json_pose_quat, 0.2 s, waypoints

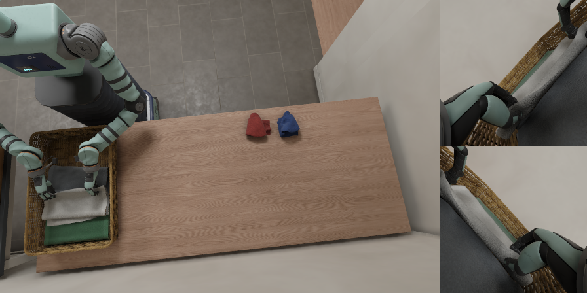R 573 -108 56, 42 4 -91, 90 7 42, 4, tips 14 34 103, 18 49 105, 4 51 105. L 572 92 55, 42 -5 -91, -90 9 -42, 1, tips 14 -35 102, 18 -49 105, 3 -48 104. Base. Camera 643 685 1186, -20 0 -98, 9 100 -1
{"right": {"position": [0.573, -0.108, 0.056], "rotation": [0.147, 0.663, 0.717, 0.161], "gripper": 0.004, "thumb": [0.014, 0.034, 0.103], "index": [0.018, 0.049, 0.105], "middle": [0.004, 0.051, 0.105]}, "left": {"position": [0.572, 0.092, 0.055], "rotation": [0.143, -0.656, 0.723, -0.163], "gripper": 0.001, "thumb": [0.014, -0.035, 0.102], "index": [0.018, -0.049, 0.105], "middle": [0.003, -0.048, 0.104]}, "base": [0.000, 0.000, 0.000]}

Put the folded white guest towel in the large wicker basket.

{"right": {"rotation": [0.147, 0.663, 0.717, 0.160], "gripper": 0.000, "thumb": [0.015, 0.045, 0.099], "index": [0.017, 0.041, 0.102], "middle": [0.004, 0.046, 0.103]}, "left": {"position": [0.571, 0.092, 0.054], "rotation": [0.145, -0.653, 0.725, -0.166], "gripper": 0.000, "thumb": [0.014, -0.045, 0.098], "index": [0.017, -0.040, 0.101], "middle": [0.003, -0.047, 0.103]}, "base": [0.000, -0.001, 0.000]}
